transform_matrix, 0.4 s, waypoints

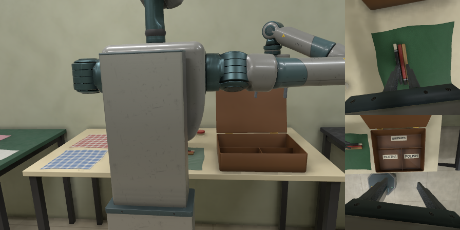R 355 -423 349, -1 0 -100, -17 -99 0, 104. L 559 1 46, 0 0 -100, -100 0 0, 25. Base. Camera -786 -164 535, 96 14 -23, 13 -99 -4
right matrix: 0.986 -0.166 -0.006 0.355 -0.166 -0.986 0.002 -0.423 -0.006 -0.001 -1.000 0.349; gripper: 0.104
left matrix: -0.001 -1.000 -0.001 0.559 -1.000 0.001 0.002 0.001 -0.002 0.001 -1.000 0.046; gripper: 0.025
base: 0.000 0.000 0.000

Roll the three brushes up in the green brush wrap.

right matrix: 0.853 -0.522 0.002 0.422 -0.522 -0.853 0.000 -0.345 0.002 -0.001 -1.000 0.289; gripper: 0.086
left matrix: -0.001 -1.000 -0.003 0.563 -1.000 0.001 0.001 0.010 -0.001 0.003 -1.000 0.078
